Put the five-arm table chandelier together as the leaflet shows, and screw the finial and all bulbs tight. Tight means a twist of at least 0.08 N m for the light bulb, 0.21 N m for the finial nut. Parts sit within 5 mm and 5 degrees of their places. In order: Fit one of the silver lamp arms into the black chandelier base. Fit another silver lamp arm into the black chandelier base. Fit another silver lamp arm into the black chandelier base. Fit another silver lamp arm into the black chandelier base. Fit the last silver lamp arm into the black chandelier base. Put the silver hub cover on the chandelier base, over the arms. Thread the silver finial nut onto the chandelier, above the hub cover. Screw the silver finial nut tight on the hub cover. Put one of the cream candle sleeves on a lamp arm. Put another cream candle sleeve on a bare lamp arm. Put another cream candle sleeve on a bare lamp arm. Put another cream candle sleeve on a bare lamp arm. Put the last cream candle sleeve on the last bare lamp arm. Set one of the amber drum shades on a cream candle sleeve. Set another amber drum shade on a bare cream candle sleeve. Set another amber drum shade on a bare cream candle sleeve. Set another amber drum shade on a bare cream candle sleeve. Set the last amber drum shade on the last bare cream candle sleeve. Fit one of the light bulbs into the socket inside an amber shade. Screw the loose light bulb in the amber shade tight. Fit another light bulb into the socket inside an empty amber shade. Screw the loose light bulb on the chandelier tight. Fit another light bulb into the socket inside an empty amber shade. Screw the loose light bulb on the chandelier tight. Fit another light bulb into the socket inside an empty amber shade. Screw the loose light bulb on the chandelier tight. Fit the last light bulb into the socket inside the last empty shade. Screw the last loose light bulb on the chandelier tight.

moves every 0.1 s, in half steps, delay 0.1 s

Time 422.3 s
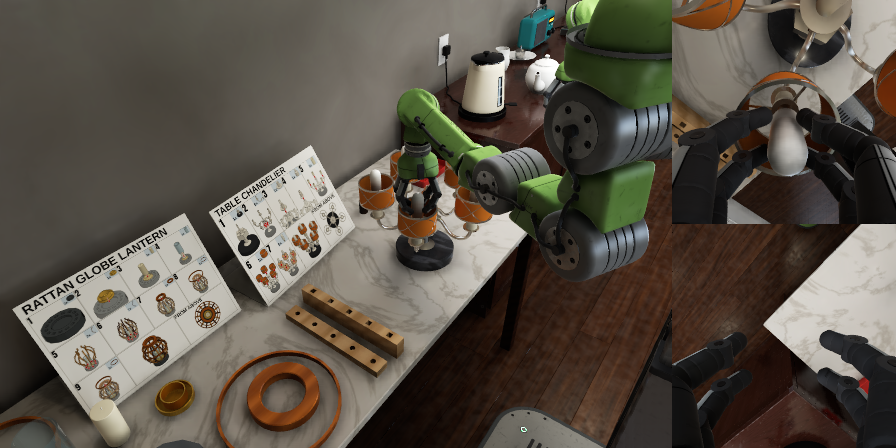C537 R649648565500600499400500492060t519462647i518538647m482538646r482462647e641608492 L532668490501600503599499513019t518517647i518482647m482483647r482518646e559610416

L500498497499390498500
L502498499500390497500
L502498496500390497500
L502498496497390497500
L500498497497390497500
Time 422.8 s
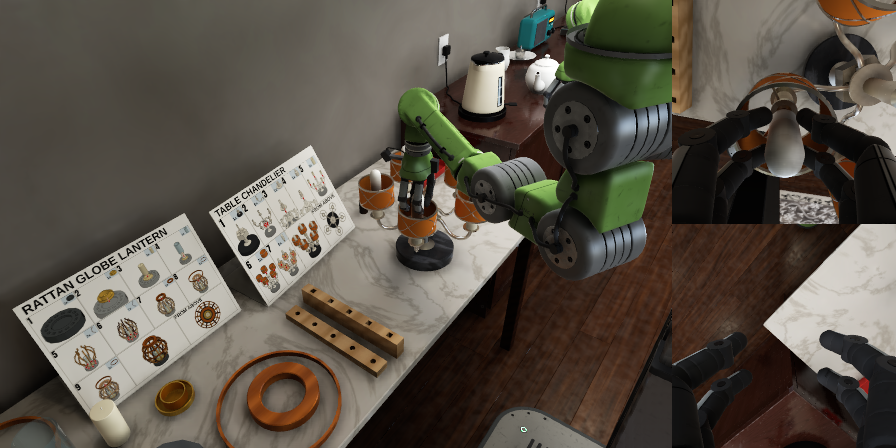C537 R649648565500600499400500492060t519462647i518538647m482538646r482462647e641608492 L532668490501600503541497591019t518517647i518482647m482483647r482518646e559615417

L500498497499390498500
L500500497499390498500
L500500497500390497500e500510503
L500498497500390497500
L500498497500390497500
